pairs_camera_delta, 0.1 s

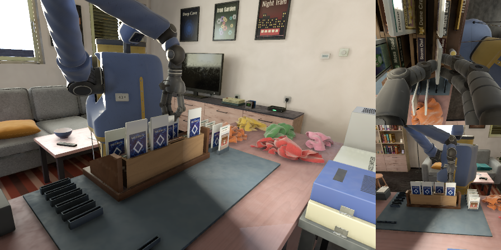R -68 -39 996, -7 94 32, -75 -27 60, 1, tips 0 -12 176, 15 12 178, -15 11 178. Base. Camera 436, 4 -96 -28

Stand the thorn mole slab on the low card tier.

position x=+1 y=+6 z=+2 grip=-1 thumb thumb_x=+0 thumb_y=+17 thumb_z=-8 index index_x=+0 index_y=-12 index_z=-5 middle middle_x=+0 middle_y=-12 middle_z=-5 | base forward=+0 left=+0 turn_left=+0.0
